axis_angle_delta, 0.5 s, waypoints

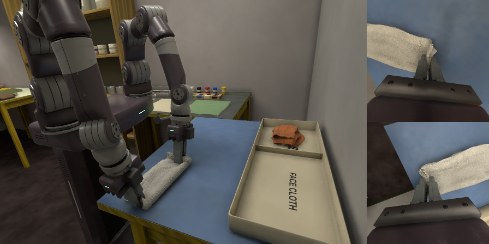R 327 -230 817, 2 25 -97, 9 96 25, 12. L 347 -17 817, -2 -24 -97, 9 97 -24, 11. Base. Camera 657 -560 1188, -43 83 -35, 90 43 -9

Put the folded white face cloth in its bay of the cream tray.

right position: 0.1 0.7 -0.4; rotation: 1.00 0.01 0.02 1.6; gripper: 0.6
left position: -0.1 -0.7 -0.4; rotation: -0.98 0.21 0.02 1.5; gripper: 0.5
base: 0.1 0.0 0.0
